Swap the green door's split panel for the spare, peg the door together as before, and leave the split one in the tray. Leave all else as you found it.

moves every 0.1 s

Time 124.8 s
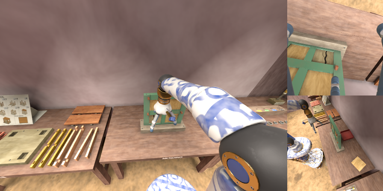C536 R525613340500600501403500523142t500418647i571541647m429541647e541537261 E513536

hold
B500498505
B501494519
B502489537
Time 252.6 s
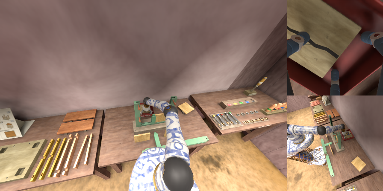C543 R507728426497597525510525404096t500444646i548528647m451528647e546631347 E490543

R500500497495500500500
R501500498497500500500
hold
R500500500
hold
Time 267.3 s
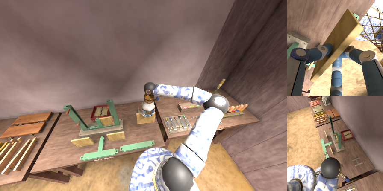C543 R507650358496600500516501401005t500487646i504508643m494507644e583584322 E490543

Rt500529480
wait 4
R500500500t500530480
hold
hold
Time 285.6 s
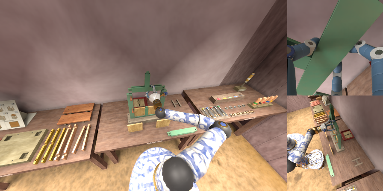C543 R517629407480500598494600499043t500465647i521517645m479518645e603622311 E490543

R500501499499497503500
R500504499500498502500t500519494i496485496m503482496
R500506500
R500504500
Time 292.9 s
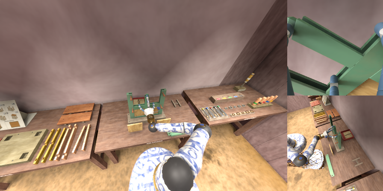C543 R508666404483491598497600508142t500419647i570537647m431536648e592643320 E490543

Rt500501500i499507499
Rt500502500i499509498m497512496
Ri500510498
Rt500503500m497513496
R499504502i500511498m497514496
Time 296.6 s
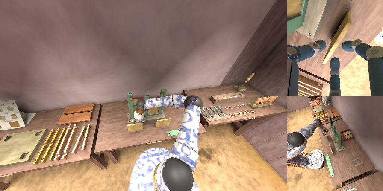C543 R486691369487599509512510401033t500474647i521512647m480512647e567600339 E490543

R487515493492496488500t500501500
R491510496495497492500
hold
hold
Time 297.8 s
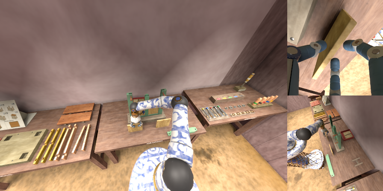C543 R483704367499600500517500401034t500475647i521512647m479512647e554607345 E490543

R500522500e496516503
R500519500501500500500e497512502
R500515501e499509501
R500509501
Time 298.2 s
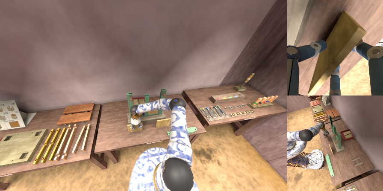C543 R483712367499600501517501401034t500475647i521512647m479512647e553613346 E490543

R500504501
R500501500
hold
Rt500505500i495497500m505497500
Rt500511500i490494500m510494500
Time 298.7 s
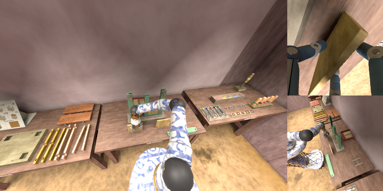C543 R483712367499600501517501401032t500476647i521512647m479512647e553613346 E490543

Rt500512500i490494500m510494500
Rt500505498i493496497m507496497
Rt500515492i481489487m519489487
Rt500526483i470482474m530481474
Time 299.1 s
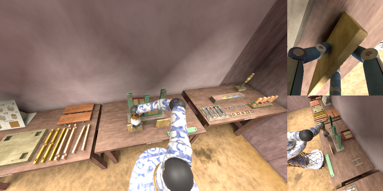C543 R483712367499600501517501401011t500484646i510507645m490507645e553613346 E490543

Rt500531478i469480471m531480470
Rt500532478i472481472m529480471
Ri472480471m529480470
hold
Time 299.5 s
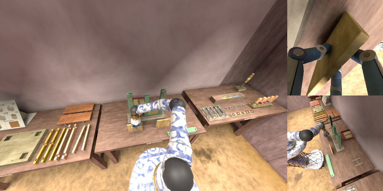C543 R483712367499600501517501401005t500485645i505507642m495506642e553613346 E490543

hold
hold
R500499500
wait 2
R500483500
R500466500
R503454502e510474494
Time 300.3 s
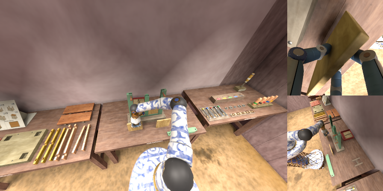C543 R483705367499600501517501401005t500485645i504507642m495506642e554609345 E490543

R507449505e512473492
R510447507e514472490
R512448508e513472489
R513448509e513474488
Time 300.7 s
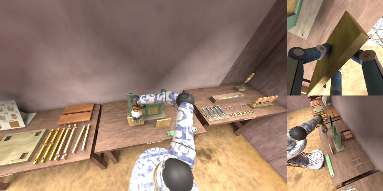C543 R486683370499600501517501401005t500485645i504507642m495506642e560597341 E490543

R513448510e510475488
R512449509e508477488
R512448509e506477488
R512448510e505479488
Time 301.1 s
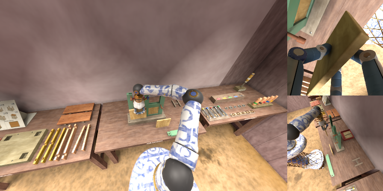C543 R492661374499600501517501401005t500485645i504507642m495506642e564586336 E490543

R512448509500501500500e503480489
R512449509e501480489
R513449509e499481490
R513448510e497483491
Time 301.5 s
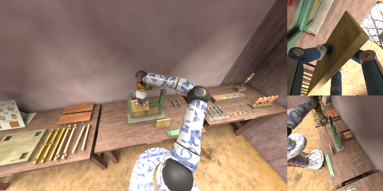C543 R497639378499600501516501401005t500485645i504507642m495506642e565578331 E490543

R512450510e494485493
R510454514e489487497
R507460519e484491502
R502474524
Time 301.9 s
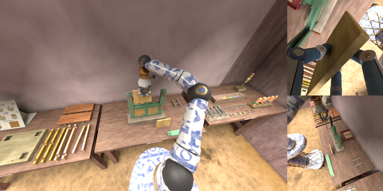C543 R501619384499600501516501401005t500485645i504507642m495506642e561572329 E490543

R499486529
R496494532
R495498532
R494500530
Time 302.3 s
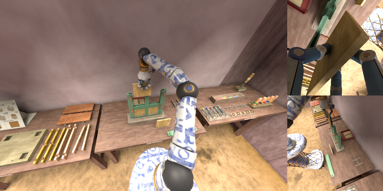C543 R500615396499600500516500401005t500485645i504507642m495506642e550575335 E490543

R495500526
R497500516
hold
hold
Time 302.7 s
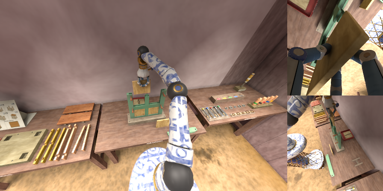C543 R499615403499600500516501401005t500485645i504507642m495506642e542578338 E490543

R500500500
hold
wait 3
R500500500
hold
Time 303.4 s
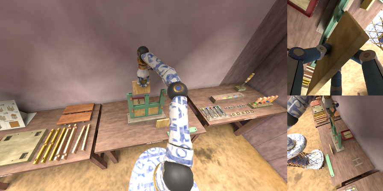C543 R499615403499600501516501401005t500485645i504507642m495506642e542578338 E490543

hold
hold
R498503499500499501500
R496506499500498503500
R494504498
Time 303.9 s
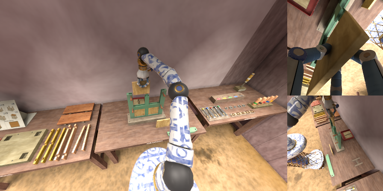C543 R498617403497600501518501402005t500485645i504507642m495506642e543578338 E490543

R492500498
R489499498
R488500498
R487501497
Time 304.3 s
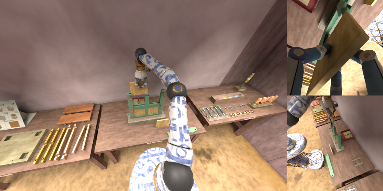C543 R493617402497600501518502402005t500485645i504507642m495506642e541578338 E490543

R486503497
R491509498
R497514499
R500510500
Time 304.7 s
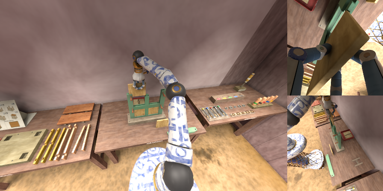C543 R490622402497600501518502402005t500485645i504507642m495506642e540579339 E490543

R500504500
hold
hold
R501503499
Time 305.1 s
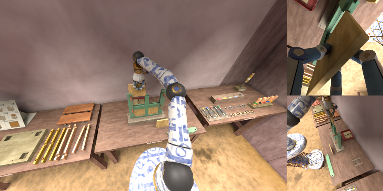C543 R490622402497600501518502402005t500485645i504507642m495506642e541580339 E490543

R500506499501500501500
R500509500
R501511500
R500516500500499500500
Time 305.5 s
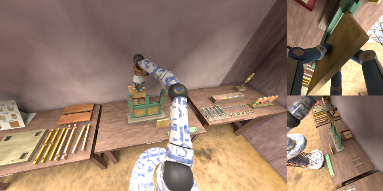C543 R490627402496600502518503402005t500485645i504507642m495506642e544581339 E490543

R500521500
R500529501e508514505
R500535500e510517506
R500538500
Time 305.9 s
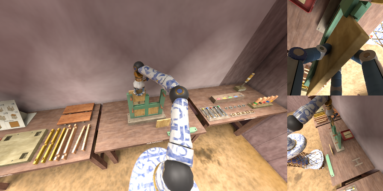C543 R490640402496600502519502402005t500485645i504507642m495506642e547586341 E490543

R500537500
R500531500
R501523500
R501516500
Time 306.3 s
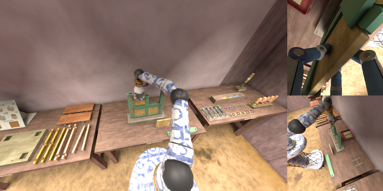C543 R490653402496600502519502402005t500485645i504507642m495506642e549592343 E490543

R500511499
R500506499
hold
R500499500
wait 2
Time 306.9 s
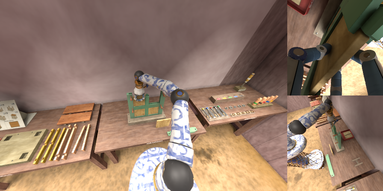C543 R490655402496600502519503402005t500485645i504507642m495506642e550593343 E490543

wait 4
R500498500t500535473i468477463m533477462
R500498499t500536472i467477461m534477460
R500498499
R501497499t500529481i473481473m529481472
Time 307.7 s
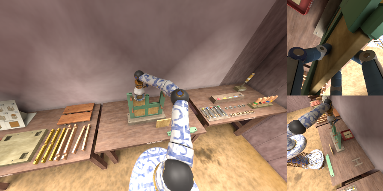C543 R490655402496600502519503402005t500486645i504507642m495507642e550593343 E490543

R501489499t500511495i489492493m511492493
R500479499t500499500i501500500m500500501
R500467500t500499500m499500500
R500460499t500499499i501501499m499501499
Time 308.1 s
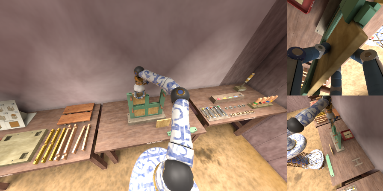C543 R490644402496600502519503402009t500483646i506508643m493507644e549589342 E490543

R502468492502499500500t500499499i501501499m499501499
R506482483504500500500t500495499i506503500m494503500e520487490
R512495469507500501500t500492500i510504502m490504502
R517505457509500502500t500494501i512503504m489504503
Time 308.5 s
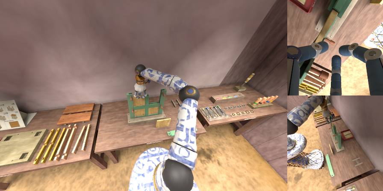C543 R493638393495599510519511402022t500477645i513511643m486510644e557582336 E490543

R523518455507500502500i510502504m491503503
R527530462504500501500
R529540474499501500500t500500501m497501501e534511485
R530544483496501499500e526519493
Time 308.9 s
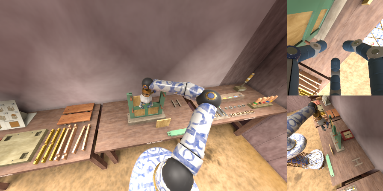C543 R505652379495599515518516403032t500475646i520512646m479513646e575580326 E490543

R532545489495501498500i501501500e522520495
R534544491495501498500e521520495
R536543494495500499500m499500500
R538541498496500499500i501500500
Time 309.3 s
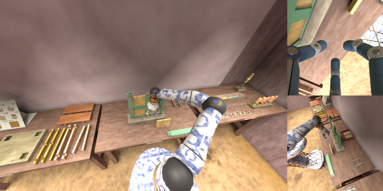C543 R520671376497600508518509402034t500475647i521513646m479513646e585589324 E490543

R540539501496501498500
R541537503497501498500e517521492
R542537504497500499500e517522491
R541536503497500499500e514520492
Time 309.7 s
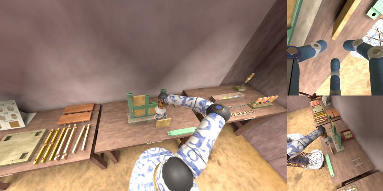C543 R538687377499600503517503401034t500475647i522512647m478513646e592598320 E490543

R534530503498500498500e511518494
R526523502498501499500
R514512501499501499500
hold
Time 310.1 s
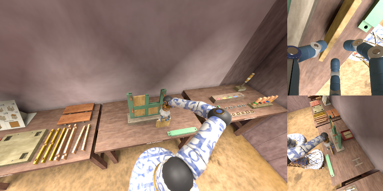C543 R547695378500600501516501401034t500475647i522512647m478513646e596604318 E490543

R500500500
hold
R500501500
R500508501500499500500
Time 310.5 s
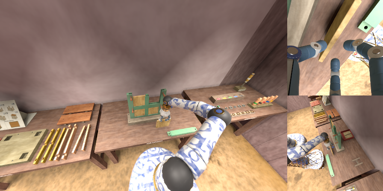C543 R547696378500600501516501401034t500475647i522512647m478513646e596604319 E490543

R501517502
R501522502
R500523501
R500522500
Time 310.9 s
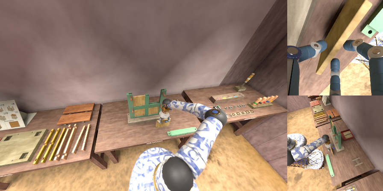C543 R547705379500600501517501401034t500475647i522512647m478513646e595609321 E490543

R500521500
R499517501e499513503
R500512502
R500506501
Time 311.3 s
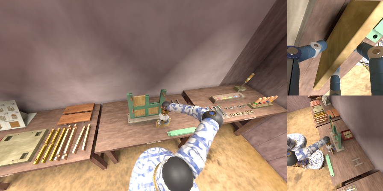C543 R547712379500600501517501401034t500475647i522512647m478513646e594614322 E490543

R500502500
hold
Rt500503500i498499500m502499500
Rt500509500i493496500m507496500
Rt500512500i490494500m510494500
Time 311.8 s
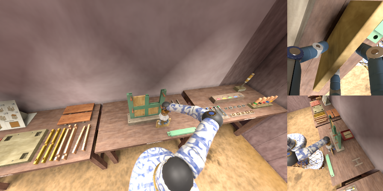C543 R547713379500600501517501401026t500480647i519511647m482511647e594615322 E490543

Rt500505500i490494500m510494500
Rt500505500i495497500m504497500
Rt500507496i493495496m506496496
Rt500521489i480488486m519488486
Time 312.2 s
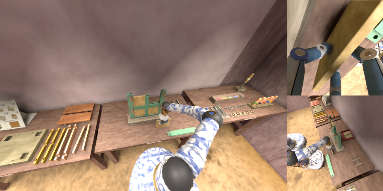C543 R547713379500600501517501401013t500485647i511508646m489508646e594615322 E490543

Rt500529481i470481474m530481474
Ri476482478m524482479
Rt500528482i476482477m524482478
hold
Rt500528482i475481477
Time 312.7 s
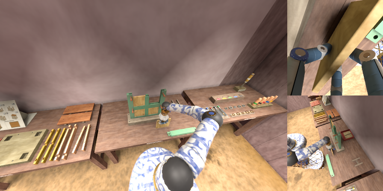C543 R547713379500600501517501401005t500486646i505507643m495508643e594615322 E490543

hold
R500497500
R503483498502502500500i476482477
R505467496503503501500
R503455495503503501500e510473483
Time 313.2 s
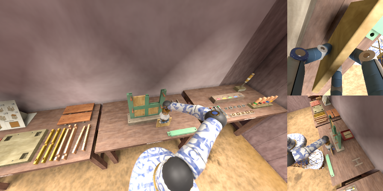C543 R548706378500600503515503401005t500486646i505507643m495508643e596609319 E490543

R500448496502502500500t500527483i476482478e506471485
R496445497m523482479e501470489
R492444498498499500500
R489445499497498500500i477482478
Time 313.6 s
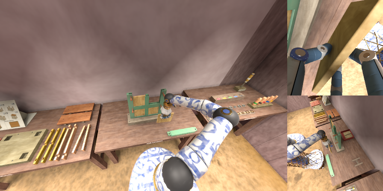C543 R547682377500600505513505401005t500486646i505507643m495508643e597596314 E490543

R488445500497498500500e491474498
R486446501e490477499
R484447503498499500500e487477502
R481448505e484478505
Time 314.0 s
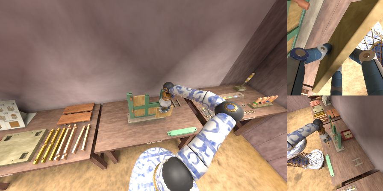C543 R541659377500600502516502401005t500486646i505507643m495508643e593585313 E490543

R480449507499499500500
R478450508
R476451510
R474452511
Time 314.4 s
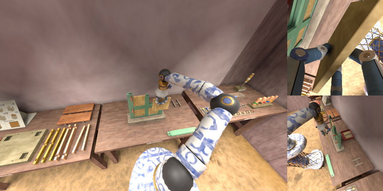C543 R531638380500600501517501401005t500486646i505507643m495508643e584576316 E490543

R474453512e472486513
R476457514e471490515
R478463519
R483475524
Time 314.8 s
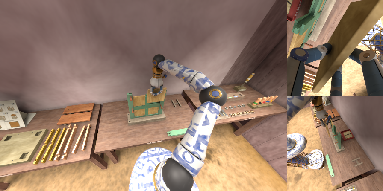C543 R521619386499600501517501401005t500486646i505507643m495508643e571571323 E490543

R488486529
R492494532
R494498533
R494500531
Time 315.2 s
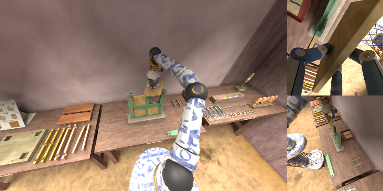C543 R517615399499600500517500401005t500486646i505507643m495508643e558574331 E490543

R495500527
R498501516
R500501506
hold
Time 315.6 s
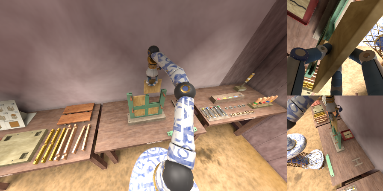C543 R515615406499600501517501401005t500486646i505507643m495508643e550577336 E490543

hold
R502502501503501498500
R504504501505501497500
R507503501
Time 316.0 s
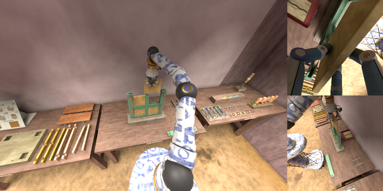C543 R516616407501600504516504401005t500486646i505507643m495508643e552576335 E490543

R509501501
R510500502
R512500502
R514501502
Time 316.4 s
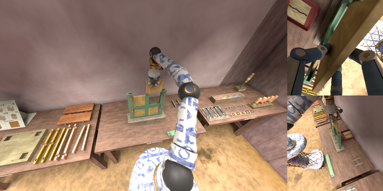C543 R520617408502600505516505401005t500486646i505507643m495508643e555576334 E490543

R514503502
R510509502
R504515501
R500511500
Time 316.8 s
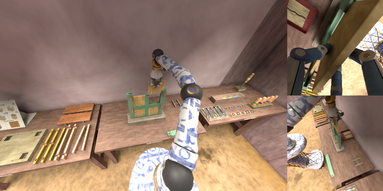C543 R524621408502600505516505401005t500486646i505507643m495508643e558577334 E490543

hold
hold
hold
R501503500
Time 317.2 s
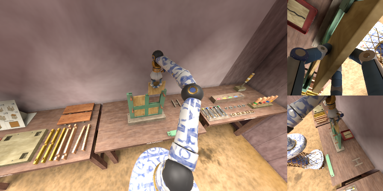C543 R524622408502600505516505401005t500486646i505507643m495508643e558578334 E490543

R501506500
R501509500
R500512500
R500516500e508508500
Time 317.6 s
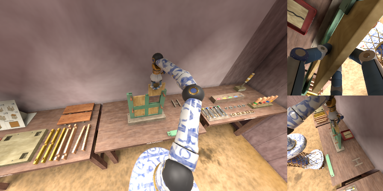C543 R525627408502600505516505401005t500486646i505507643m495508643e560579334 E490543

R500520500e509510501
R501528500
R501535500
R500538500
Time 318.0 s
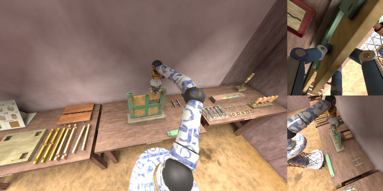C543 R525640409502600505516505401005t500486646i505507643m495508643e564584335 E490543

R500537500
R501531500
R500523500
R500517499
